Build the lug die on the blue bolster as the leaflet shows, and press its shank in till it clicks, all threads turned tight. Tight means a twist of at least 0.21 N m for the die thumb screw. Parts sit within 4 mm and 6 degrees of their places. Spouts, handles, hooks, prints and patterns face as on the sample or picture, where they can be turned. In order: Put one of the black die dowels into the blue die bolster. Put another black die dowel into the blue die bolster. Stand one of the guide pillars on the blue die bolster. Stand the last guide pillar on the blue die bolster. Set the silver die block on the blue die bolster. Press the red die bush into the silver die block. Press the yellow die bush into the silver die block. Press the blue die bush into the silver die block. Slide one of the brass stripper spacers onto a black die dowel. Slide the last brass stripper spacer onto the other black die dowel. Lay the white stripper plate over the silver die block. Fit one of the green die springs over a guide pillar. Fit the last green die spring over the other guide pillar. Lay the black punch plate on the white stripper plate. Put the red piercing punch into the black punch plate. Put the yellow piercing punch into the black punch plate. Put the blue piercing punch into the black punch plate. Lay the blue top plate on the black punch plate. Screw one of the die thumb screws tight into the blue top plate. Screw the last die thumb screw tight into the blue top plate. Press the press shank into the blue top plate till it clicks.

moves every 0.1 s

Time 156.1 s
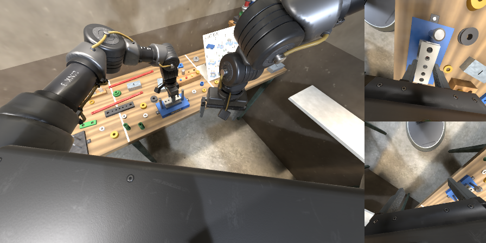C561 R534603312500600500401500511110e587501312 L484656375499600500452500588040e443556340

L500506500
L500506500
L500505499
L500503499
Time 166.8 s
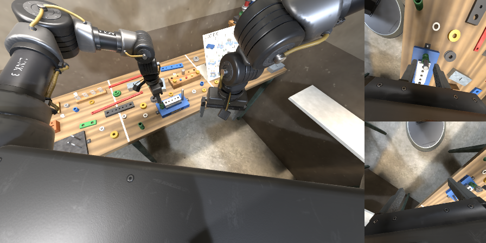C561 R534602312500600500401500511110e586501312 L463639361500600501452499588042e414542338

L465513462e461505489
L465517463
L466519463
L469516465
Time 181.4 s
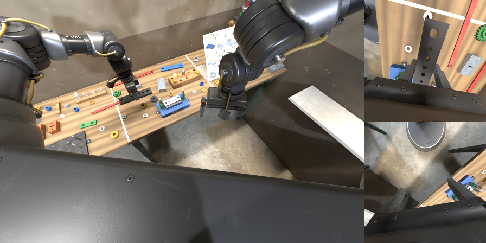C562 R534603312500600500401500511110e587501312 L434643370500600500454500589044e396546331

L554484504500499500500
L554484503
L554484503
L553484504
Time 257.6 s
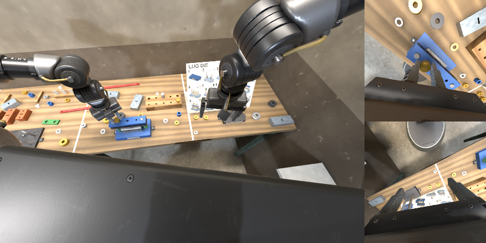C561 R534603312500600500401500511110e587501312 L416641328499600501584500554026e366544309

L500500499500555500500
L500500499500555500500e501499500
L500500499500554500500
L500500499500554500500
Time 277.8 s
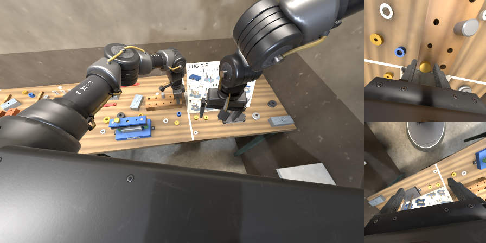C561 R534603312500600500401500511110e587501312 L493662377503600500487500599042e452566338

hold
hold
hold
L499500500500500500460
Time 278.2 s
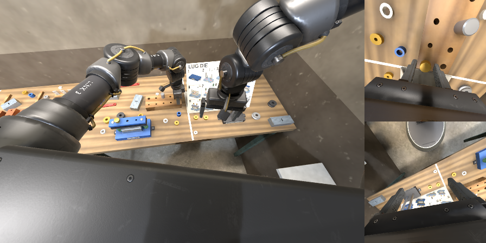C561 R534603312500600500401500511110e586502312 L493662377503600500487500599042e452566338

L499500500500500500460
L500500500500500500460
L501500500500500500473
hold
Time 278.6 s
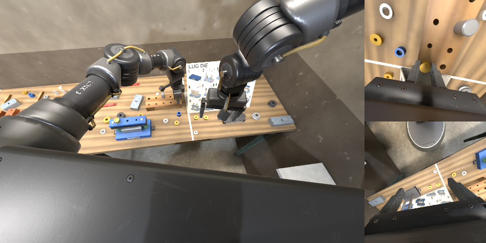C561 R534603312500600500401500511110e587502312 L493662378503600500487500599026e452566338

hold
L500497500
L500491500
L499482499
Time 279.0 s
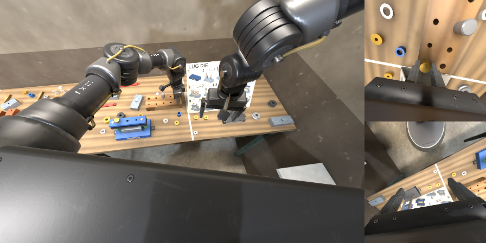C561 R534603312500600500401500511110e587501312 L493660377503600500487500599026e452566338

L499472499
L493465493
L482461485e463470507
L471465476e452468506
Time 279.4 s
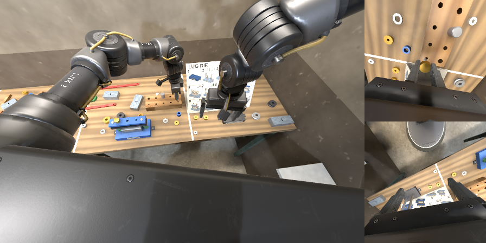C561 R534603312500600500401500511110e586501312 L490647375503600501487499599026e442556340

L463473470e448470502
L459480466e446473498
Re500501500 L458484464e447481494
L458486464e450488490
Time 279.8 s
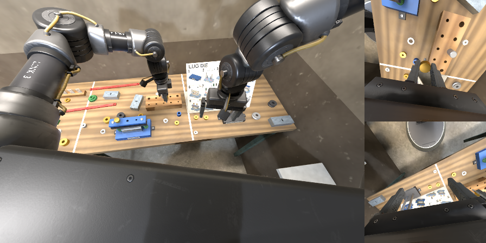C561 R534603312500600500401500511110e587501312 L477638364504600501487499599026e420545339

L458487464e450489488
L458487465
L458487465e457485483
L458489465e459482481
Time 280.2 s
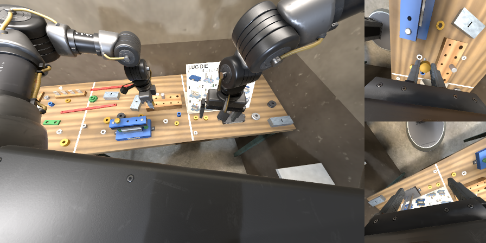C561 R534604312500600500401500511110e587502313 L458633347504600501487499599026e401541333

L458489464e459485478
L461493466e460493477
L467501471
L476507480
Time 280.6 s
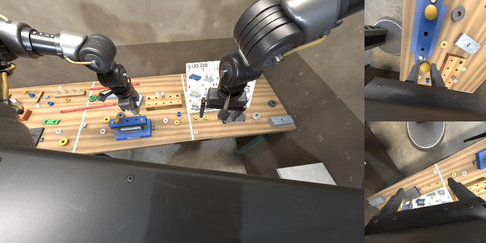C561 R534603312500600500401500511110e587501312 L442629334504600501487499599026e385537324

L487512489
L496511497
L500505500
hold
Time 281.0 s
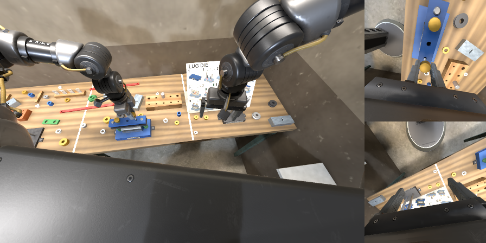C562 R534603312500600500401500511110e587501312 L439633331503600500487500599026e382540322

hold
hold
L500501500
L500502500
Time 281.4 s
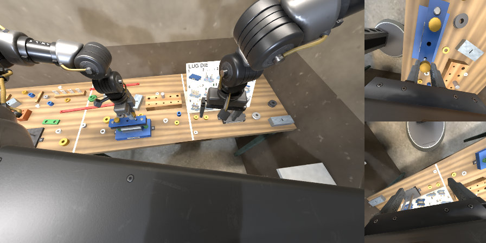C561 R534603312500600500401500511110e587501312 L439633331503600500487500599026e382540323

L500503500
L500503500
L500504500
L500505499
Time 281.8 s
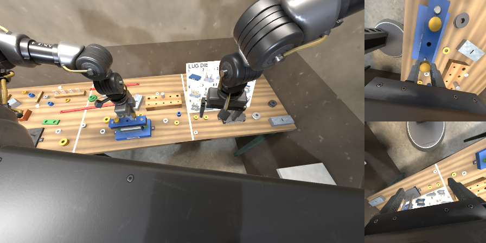C561 R534603312500600500401500511110e587501312 L438635331503600500487500599026e382541323

L500507499
L500510500
L500510500
L500508500
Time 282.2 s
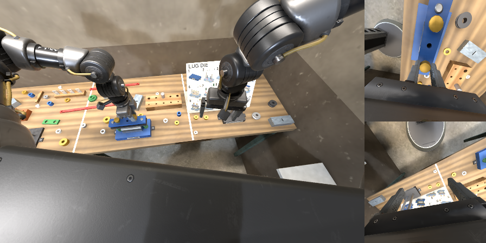C561 R534603312500600500401500511110e587501312 L438638331503600500487500599026e382544323

L500506500
L500504499
hold
hold
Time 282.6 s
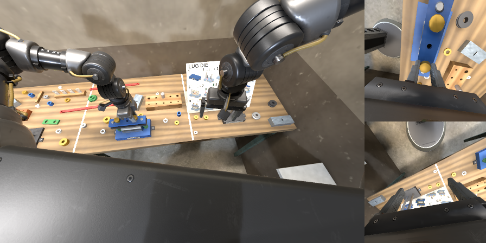C561 R534603312500600500401500511110e587501312 L438640331503600501487500599026e382545323

L500501500499485500500
L500501499499471500500e502499501
L501501499500463500500
L500501499500465500500
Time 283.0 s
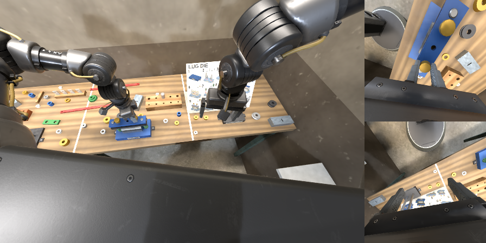C561 R534604312500600500401500511110e587502312 L438641331503600501457500591027e382545324

L500501499500483500500
L500501499499502500500
L500501500499514500500
L500501500500518500500
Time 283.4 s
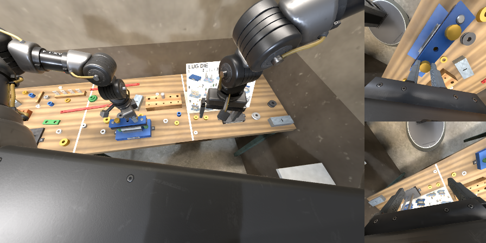C561 R534604312500600500401500511110e587502313 L439641331503600502452500588026e382546323

L500501500500518500500
L500501500500518500500
L500501500500519500500
L500501500500519500500e502496501
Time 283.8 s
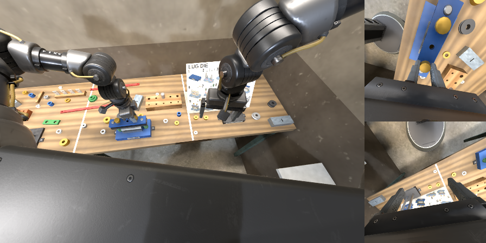C561 R534604312500600500401500511110e587502312 L438641331503600501476500597026e382546323

L500501500500518500500
L500501500500518500500
L500501500500518500500
L500501500500518500500
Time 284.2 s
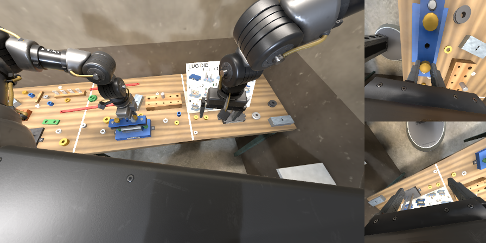C561 R534603312500600500401500511110e587501312 L438640331503600500501500600026e382544324

L500501500500518500500
L500501500500518500500
L500501500500519501500
L500501500500519501500
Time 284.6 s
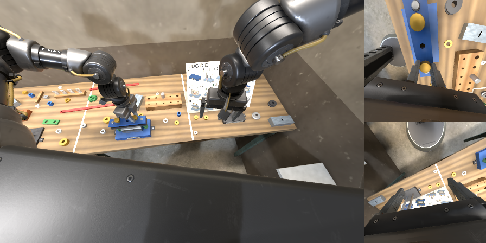C561 R534603312500600500401500511110e587501312 L438640332503600499527500596026e383544324

L500501500500518500500
L500501500500518500500
L500501500500519500500
L500501500500519500500
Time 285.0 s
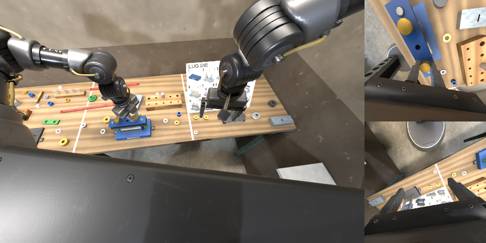C561 R534603312500600500401500511110e587501312 L438640332503600498550500586026e383544324

L500501500500518500500e504496502
L500501500500518500500
L500501500500518500500
L500501500500518500500
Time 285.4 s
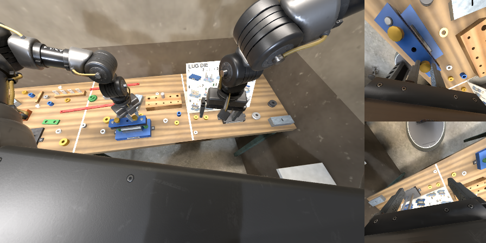C561 R534603312500600500401500511110e587501312 L438640332502600498570500571026e384543325

L500501500500519500500
L500501500500519500500
L500501500500518500500
L500501500500518500500
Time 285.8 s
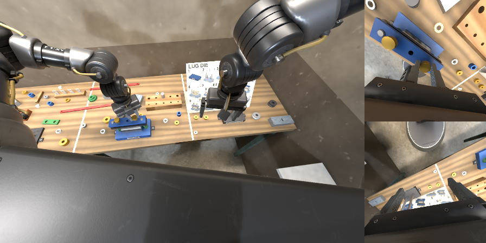C561 R534603312500600500401500511110e587501312 L439640332502600497586500551026e384543325

L500501500500518500500
L500501500500518500500
L500501500500519500500
L500501500500519500500
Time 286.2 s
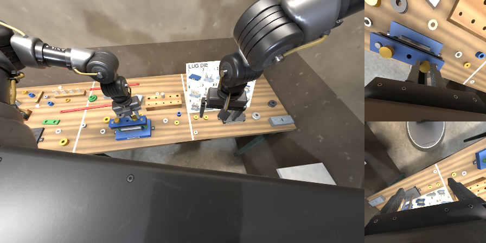C561 R534603312500600500401500511110e587501312 L439640332501600497596500527026e385543325

L500501500500518500500
L500501500500518500500e504497502
L500501500500519500500
L500501500500519500500
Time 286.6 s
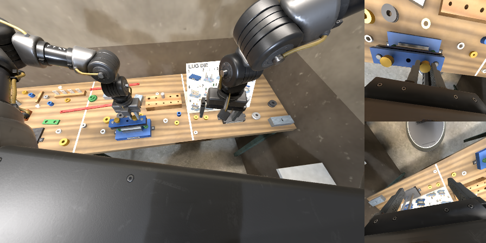C561 R534603312500600500401500511110e587501312 L439640332500600497600500502026e386542326

L500501500500518500500
L500501500500518500500
L500501499500518500500
L500501500500518500500
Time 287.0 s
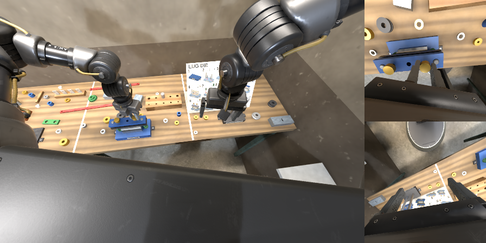C561 R534603312500600500401500511110e587502312 L439640332499600497598500480026e387542326

L500501500500518500500
L500501500500519500500
L500501500500519500500
L500501500500518500500e505497502
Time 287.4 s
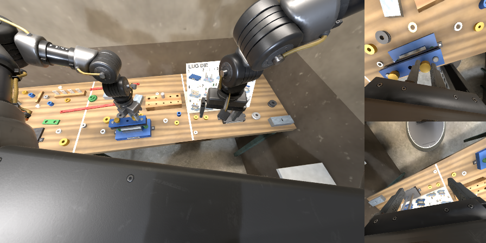C561 R534603312500600500401500511110e587501312 L439640332499600497588500453026e387542327

L500501499500518500500
L500501499500518500500
L500501500500518500500
L500501500500518500500
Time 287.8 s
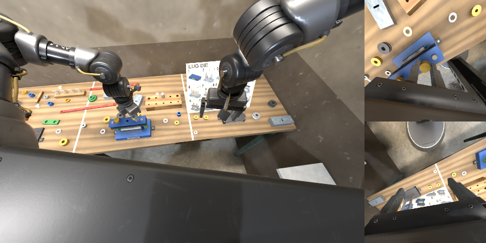C561 R534603312500600500401500511110e587501312 L439640332498600498573500432026e388541327

L500501500500518500500
L500501499500518500500
L500501499500518500500
L500501499500519500500
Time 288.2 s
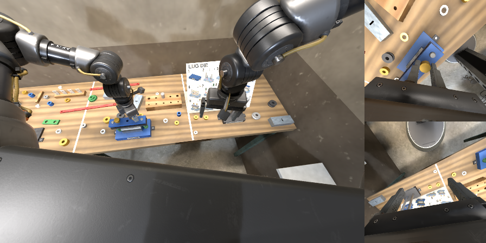C561 R534603312500600500401500511110e587501312 L439640332497600498554500416026e389541327

L500501499500518500500
L500501499500518500500
L500501500500518500500
L500501500500517500500e502497501
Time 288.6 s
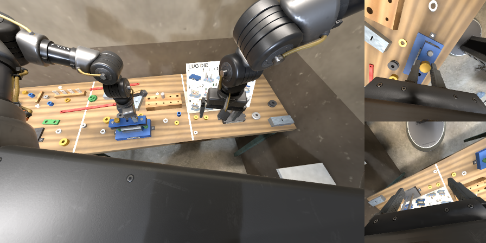C561 R534603312500600500401500511110e587501312 L439640332497600499531500405026e389541328

L500501500500511500500
hold
hold
L500501500500508500500
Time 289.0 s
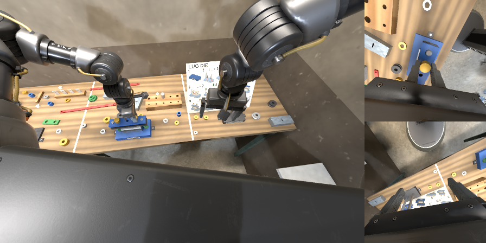C561 R534603312500600500401500511110e587502312 L439641332497600499521500402026e390540328

L500501499500515500500
L500501499500518500500
L500501499500518500500
L500501499500518500500
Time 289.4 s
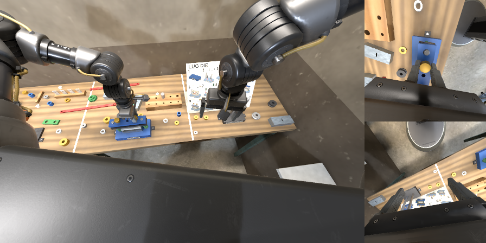C561 R534603312500600500401500511110e587502312 L439641331497600500499500400026e390540328

L500501499500518500500
L500501499500518500500
L500501500500518500500
L500501500500518500500
